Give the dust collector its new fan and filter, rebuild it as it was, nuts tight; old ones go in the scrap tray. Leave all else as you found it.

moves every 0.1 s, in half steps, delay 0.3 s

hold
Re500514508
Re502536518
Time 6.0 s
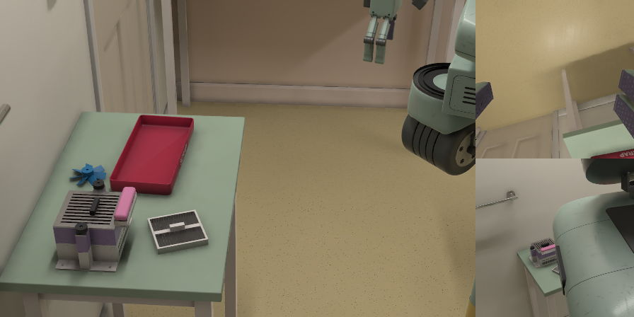C533 R581684641500600500461500408120e653640590

Re502554526
Re499560529
Re497544521
hold
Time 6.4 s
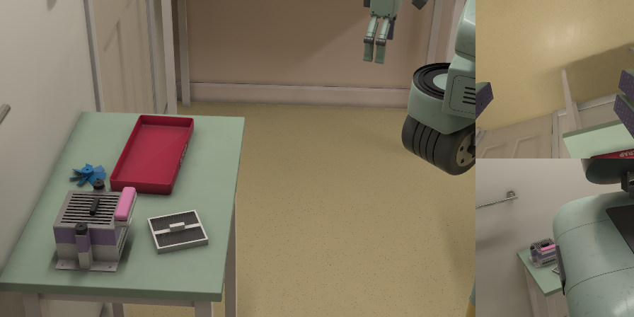C533 R581684641500600500461500408120e654643591

hold
hold
hold
B503497503
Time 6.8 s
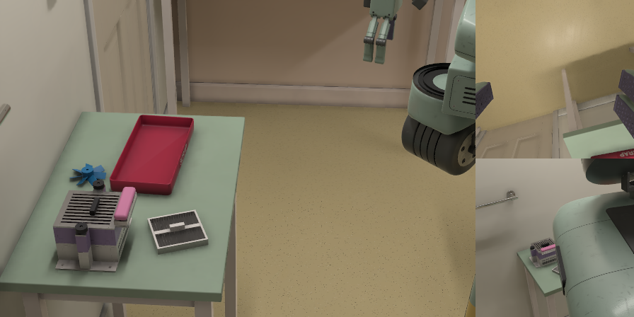C533 R581684641500600500461500408120e654652595

B509492509
B517484518
B525477527
B531470534
B537466539
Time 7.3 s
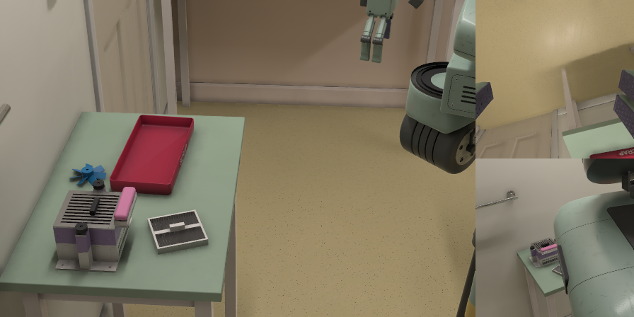C533 R578684642500600500462500407120e652652597

B541462543
B543461545
B544460546
B542463543
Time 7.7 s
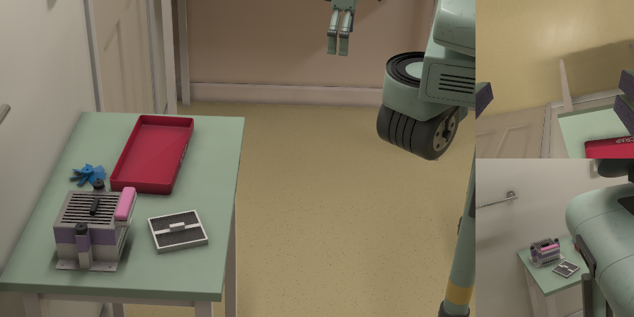C533 R554684653500600500473500404120e632652618

B538466540
B532470535
B526475529
B520482521
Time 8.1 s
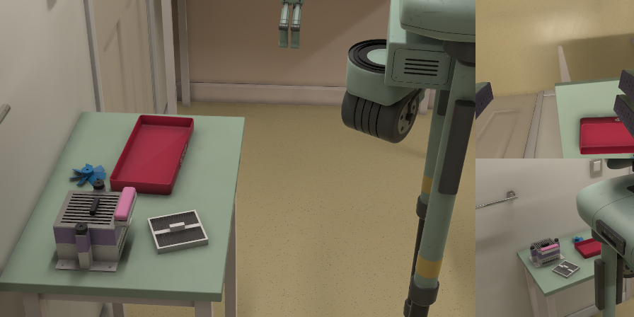C533 R526684662500600500485500401120e608652636

B511490512
hold
hold
hold
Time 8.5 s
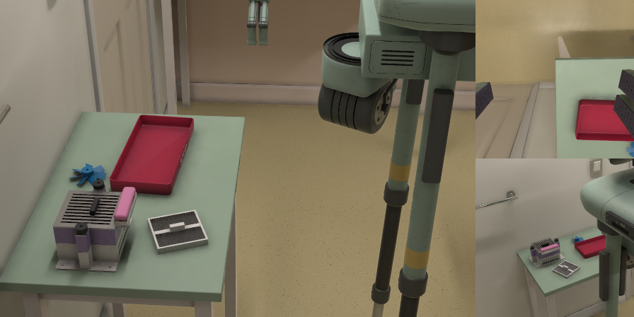C533 R512684665500600500491500400120e597652644

hold
hold
hold
E493506
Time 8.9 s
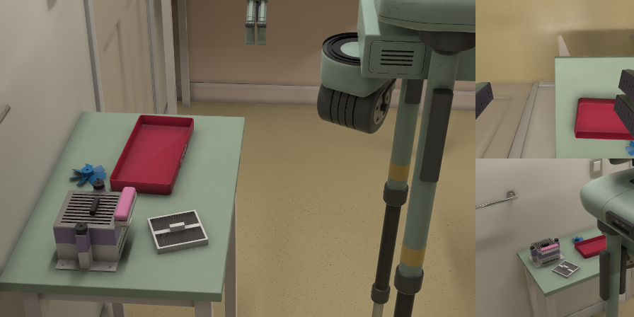C533 R512684665500600500492500400120e596652644

E472523
E445545
E428559
E432556
E454537
hold
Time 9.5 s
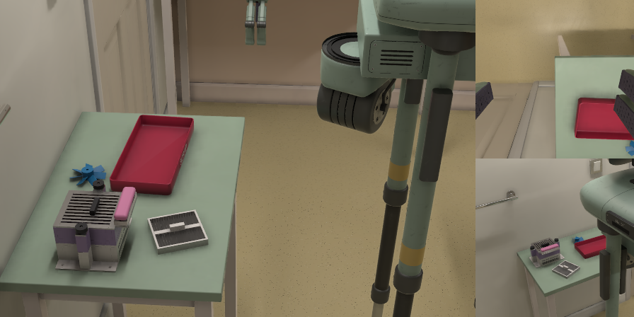C533 R512684665500600500492500400120e596652644

hold
hold
hold
hold
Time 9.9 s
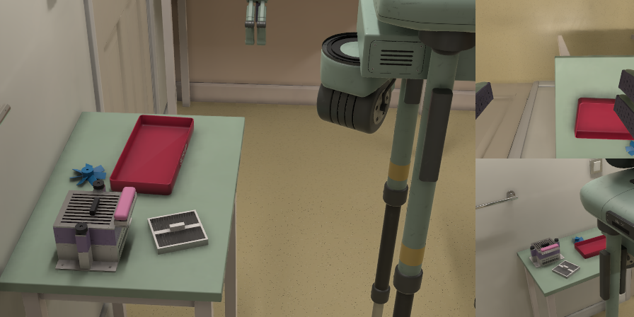C533 R512684665500600500492500400120e596652644

hold
R488502484500506500460e499478494
R473506465500514500460e493458489
R452510438500526500460e478454495
R436516415500534500460e462462503
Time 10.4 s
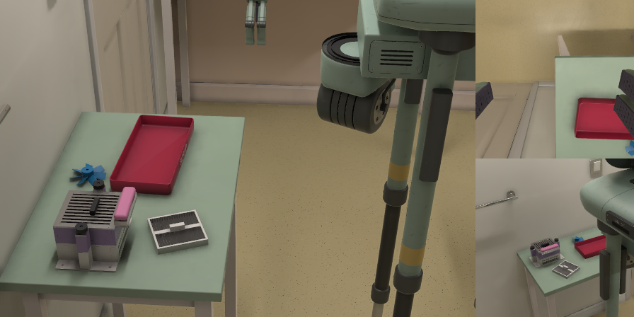C533 R512684665500600500491500400120e596652644

R422518398500542500460e442476516
R418518392500544500460e431478519
R415518389498544500460e420478519
R415520387499546502460e403494524
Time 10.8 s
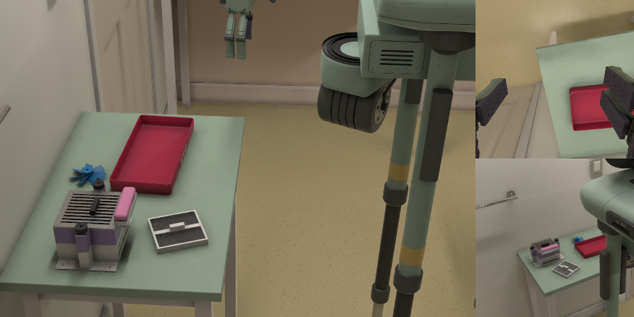C533 R501687650500600501472501404093e591643644

R413520387499546502468e389506525
R416518391498546500500e380516521
R415518389498546500500e374506508
R415520389500546502500e368512499
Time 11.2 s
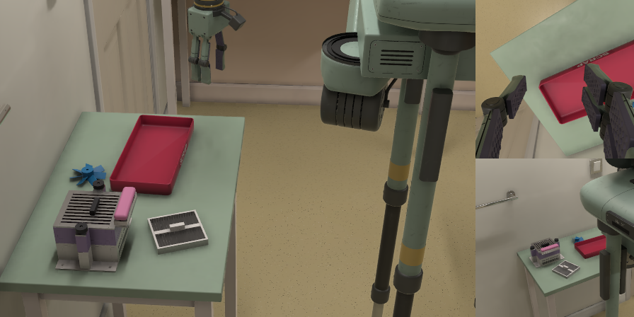C533 R484691627500600501443501418056e574639648

R413518389500546502500e367504487
R413520387499546502500e361516478
R413518389499546502500e366510465
R413520387499546502500e365518454
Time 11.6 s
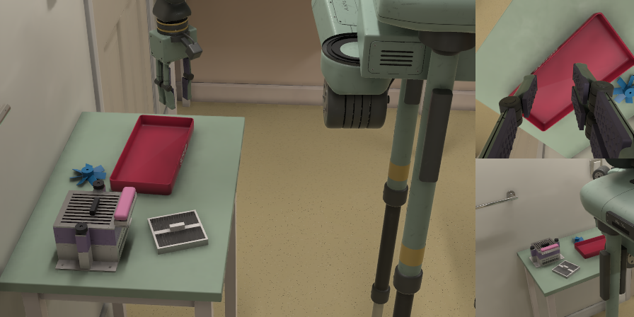C533 R467695605501600501419501441038e548641650

R413520387500546502500e369520443
R416520391500546502500
R419518396499544502500
R425516405499540502500
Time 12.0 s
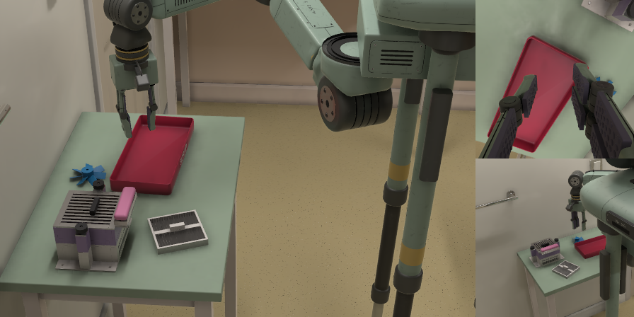C533 R449699582501600500405501470038e520643643

R444512429499530502500
R462508452500520502500e461496458
R480502478e483496480
Re497496495
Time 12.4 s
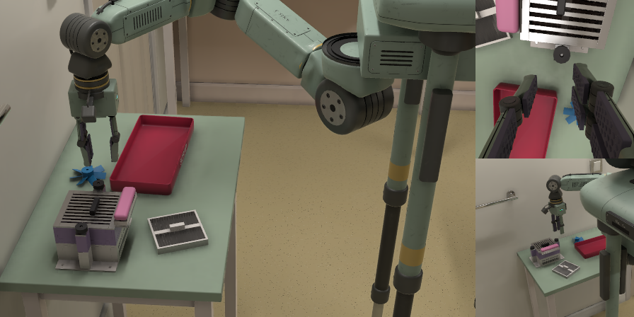C533 R433703559501600500400501501038e494645625

hold
hold
R505508505498506500500
R512516507498508500500
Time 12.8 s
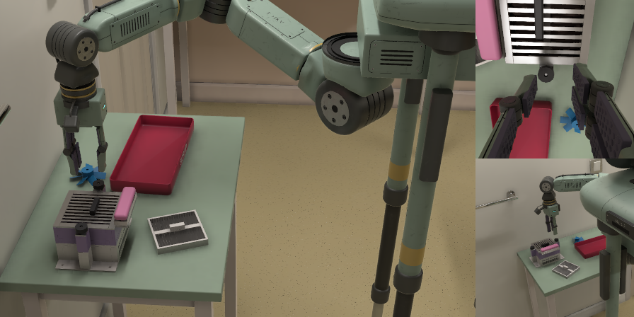C533 R430703556500600501400500505038e492644622

R515524511500508500500
R512524507500506500500
R507516504500504500500
R502506501
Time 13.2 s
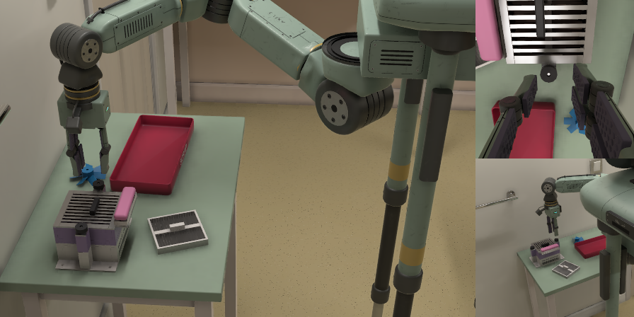C533 R432705557500600500400500508038e493645624

hold
hold
R502512501500526500500
R504522501500548500500e504494501
R504530501500540500500e502498501
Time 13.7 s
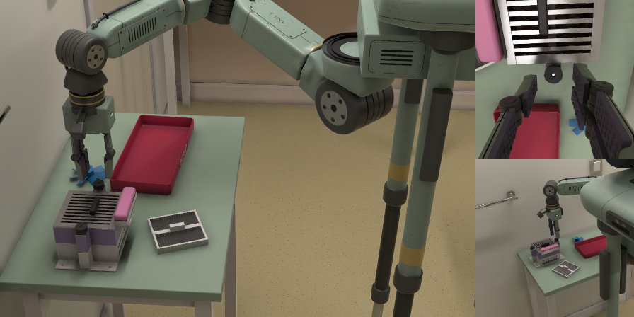C533 R433708558500600500401500511038e494646625

R502528500500516500500e498504500
R500522500
R500514500500500500462
R500508500
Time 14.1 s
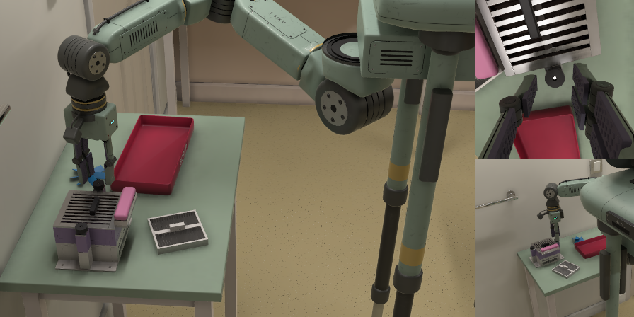C533 R434712558500600500406500534038e494646626

hold
hold
hold
hold
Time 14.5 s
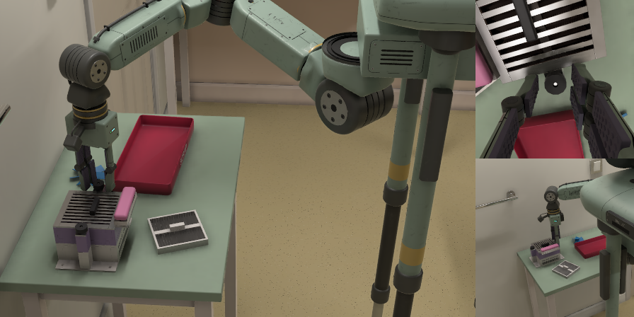C533 R434715558500600500406500534028e494647626

hold
hold
R500500500500492500500
R500500500500452500500
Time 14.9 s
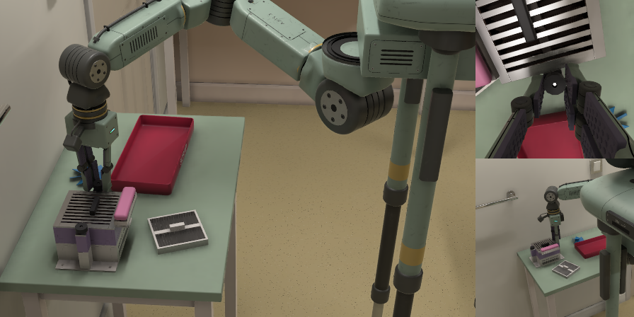C533 R433715558500600500406500534021e494647626

R500500500500406500500e498522507
R500500500500380500500
R500500500500374500500e495526505
R500500500500374500500
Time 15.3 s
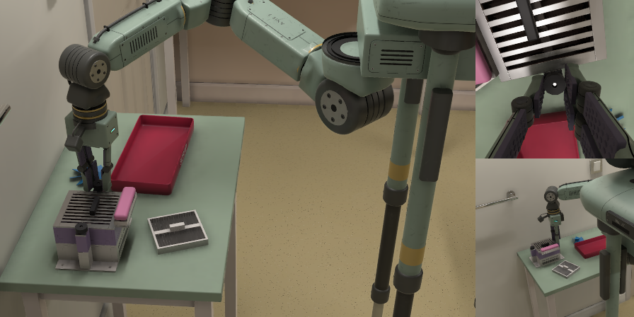C533 R433715558500600500403500523021e493648626

R502500501500374500500e497524505
R502500501500376500500
R502500501500376500500e496518501
R502500501502376500500
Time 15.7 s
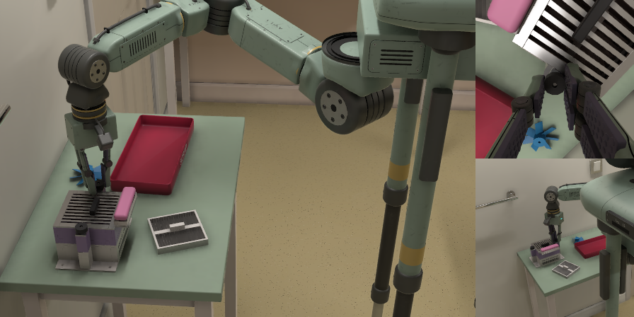C533 R433715558500600500419500441020e492653627

R502500501502378500500
R503500503502376500500e496520501
R503500503502376500500
R503500503502376500500e498512500
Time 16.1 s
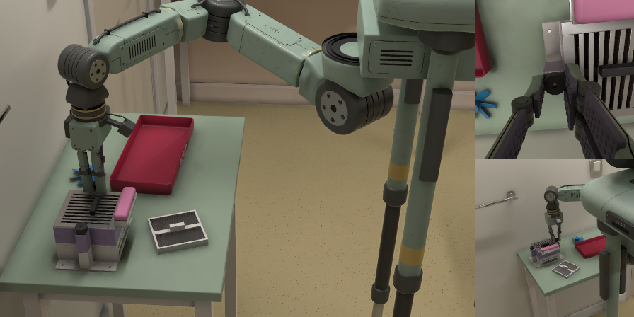C533 R433715558499600499494499400020e492658627

R503500503502376500500
R501500506502378500500e498514500
R501500506502376501500e500510502
R501500506502376501500
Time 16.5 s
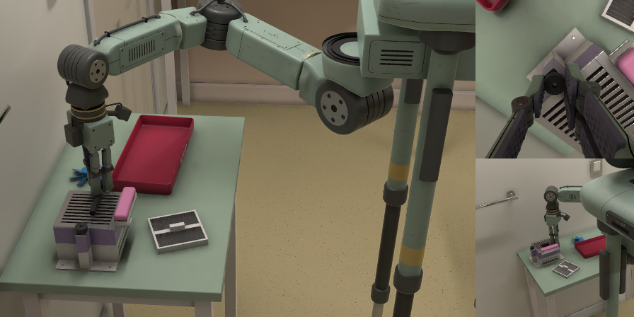C533 R433715558500600499579499439020e490663627

R501500506500378502500e500510502
R499500506500376502500
R499500506500374502500e500510502
R499500504500376502500
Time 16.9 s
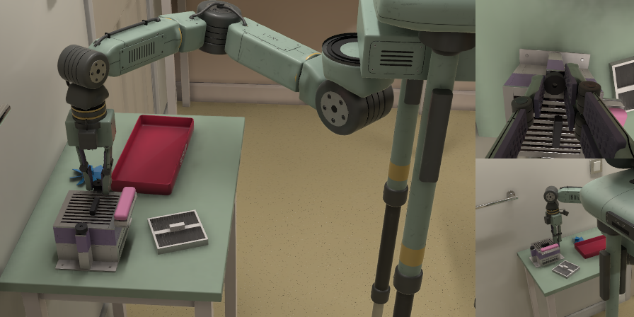C533 R433715557500600499599500511020e490665627

R499500504500376502500e500510502
R499500504500376502500
R499500504500378502500e500504500
R499500504500376502500
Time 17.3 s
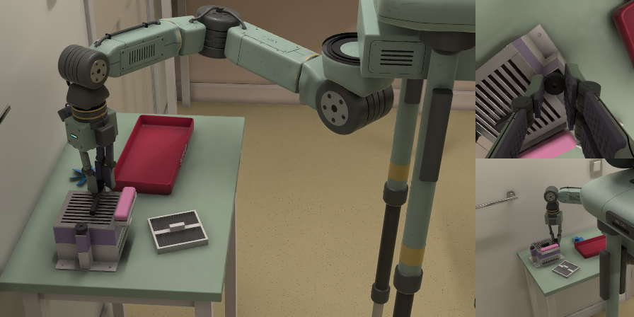C533 R434715558501600500545500589020e490668627

R499500502500382502511e500504500
R499500502500418500500
R499500502500456500500
hold
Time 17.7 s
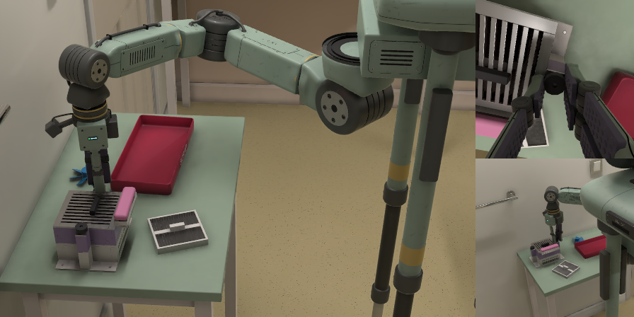C533 R434715558500600500461500592020e490670627

hold
R500500500500500500500
hold
hold
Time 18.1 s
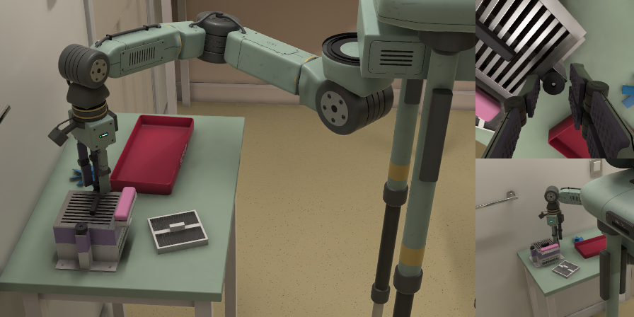C533 R434715558500600500436500577032e490670627

hold
R500500498500548500500
R500500498500596500500e500494500
R500500498500620500500
R500500498500622500500e502486501
R500500498500624500500
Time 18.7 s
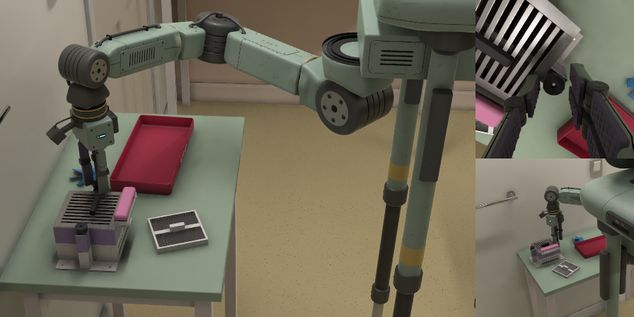C533 R434715558500600500454500589032e489671627

R500498500500624500500e502482500
R500498498500626500500
R500500500500626500500
R498500499500624500500e500488498
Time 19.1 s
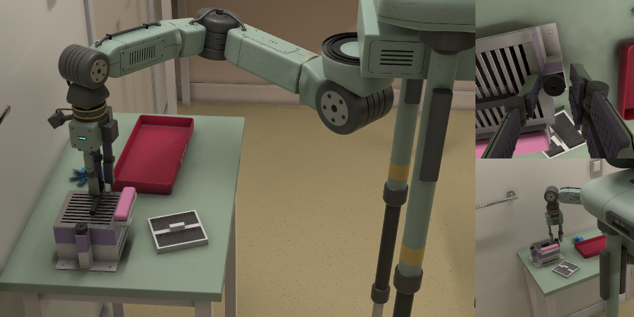C533 R433715558500600500537500593032e490668627

R498500500500622500500
R498498500500622500500e502482500
R500500500500624498500
R498500500500624498500e502484500
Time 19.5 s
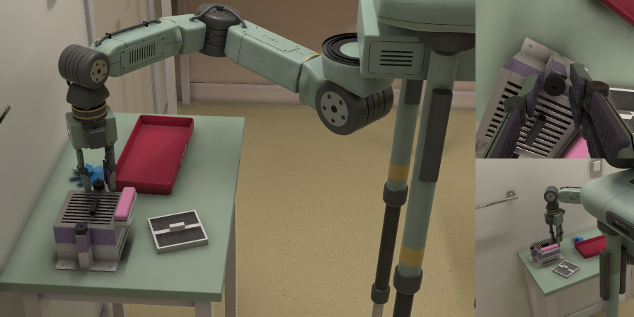C533 R433715558500600500595500530032e490666627

R498500500500624500500
R499500502500624500500e504476499
R500500502500622500500
R500500502500624500500
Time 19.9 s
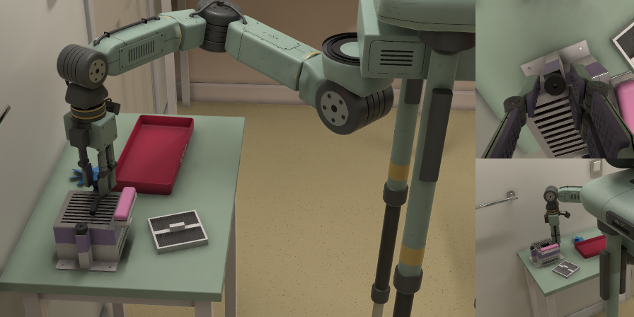C533 R433715558500600500578500437032e490662627

R500500502500622500500e504480499
R500500502500622500500
R502498501500626500500e509474502
R502498500500624500500
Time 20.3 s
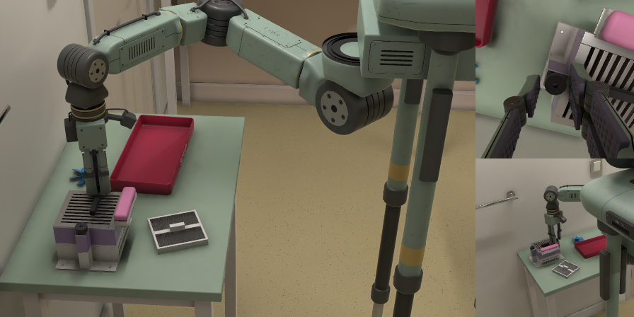C533 R433715558500600500513500401032e491660627

R500500502500624500500e506476499
R502500500498626500500
R502500500498622500500e507470496
R502500500500624500500
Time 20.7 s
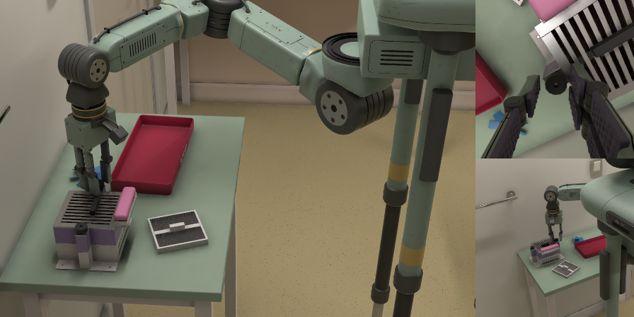C533 R433714558500600500432500427032e492655627

R500498498500614498484
R500500498500584500500
R500500500500546500500e503486497
R502500500500516500500
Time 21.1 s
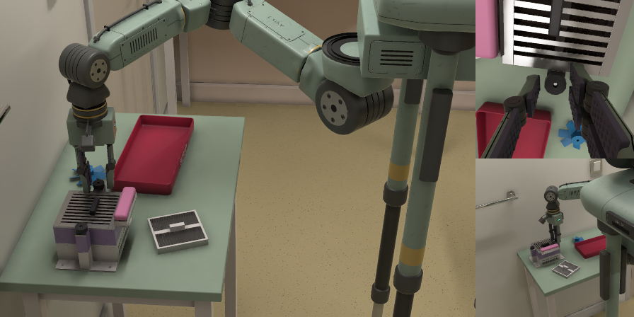C533 R433715558500600500400500504031e493649626

hold
R500500500500500500500
R500500500500500500493
R500500500500492500504
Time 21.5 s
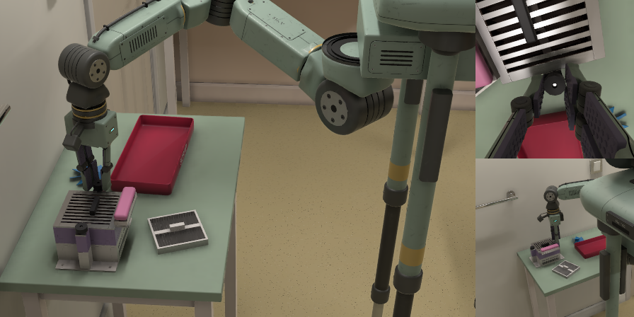C533 R433715558500600500406500534021e494647625

R500498502500452500500
R500498502500406500500e498522507
R500498502500382500500
R500498502500376500500e495524505
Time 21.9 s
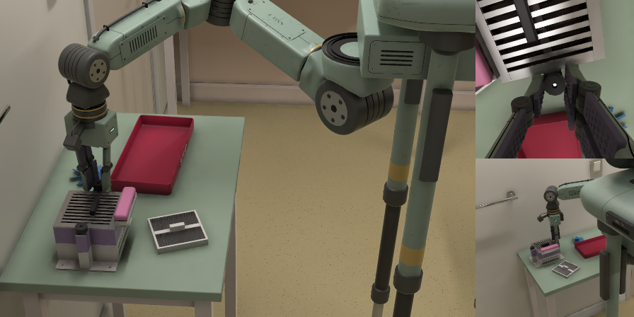C533 R433715558500600500404500529021e494647625

R500498502500376500500
R500498502500376500500e497522505
R500498502500376500500
R500500502500376500500e497522503
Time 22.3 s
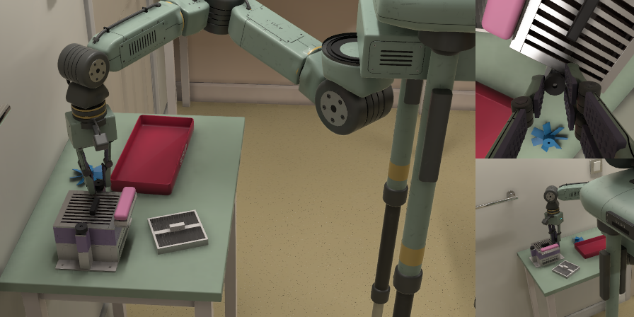C533 R433715558500600500413500450021e492652627

R500498502500376500500
R500498502500378500500e496518501
R500500502500376500500
R499500502500374500500e499518502
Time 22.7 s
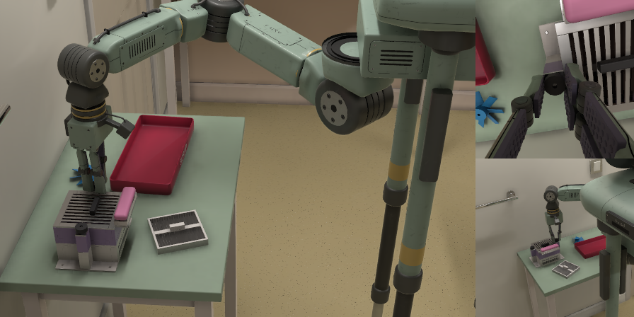C533 R433715558500600500483500401021e492657627

R499500502500376500500
R499500502500380500500e498514500
R500498502500376500500
R500498500500376502500e498508499
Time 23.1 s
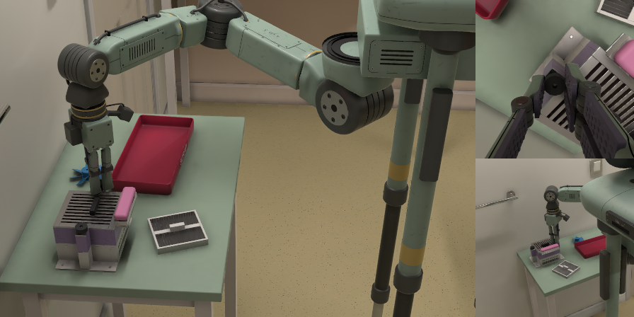C533 R433715558500600500565500424021e491661627

R500498500500376502500
R500500500500376502500e498508499
R500500502500376502500
R500500502500378502500e500510502
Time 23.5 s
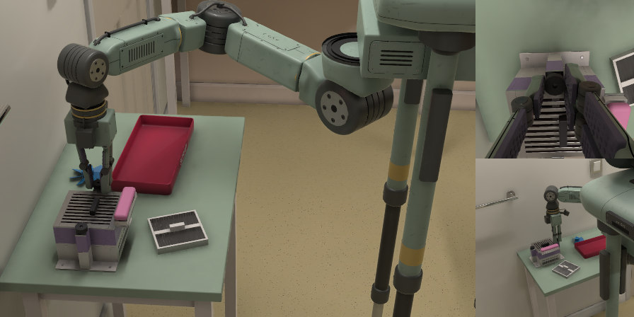C533 R433714558500600499600500500021e490664627

R500500500500376502500
R500500500500376500500e498510499
R500500500500376500500
R500500502500378500500e500506500
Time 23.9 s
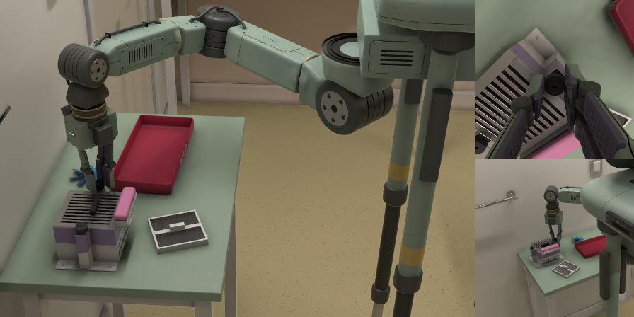C533 R433714558500600500564500577021e490667627

R500500502500378502500
R500500502500384502511e500504500
R500500502500418500500
R500500500500456500500
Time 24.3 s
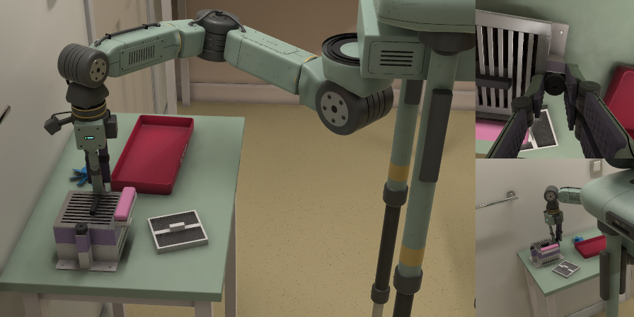C533 R433714558500600500482500598021e489669627

R500500500500484500500
hold
hold
hold
